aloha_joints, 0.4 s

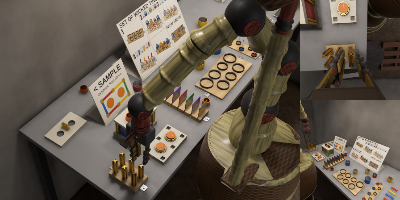R joints -54 -5 36 111 0 38 140, 276 342 151, 0 -1 -100, -100 -8 1, 28. Torso joints 258. Base. Camera -300 985 1398, 44 -52 -74, -75 -66 2
[-0.949, -0.080, 0.624, 1.938, -0.003, 0.666, 2.443, 0.22, 0.258, 0.000, 0.000, 0.000]

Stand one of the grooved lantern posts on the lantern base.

[-0.954, -0.062, 0.637, 1.933, -0.003, 0.641, 2.440, 0.22, 0.257, 0.000, 0.000, 0.000]
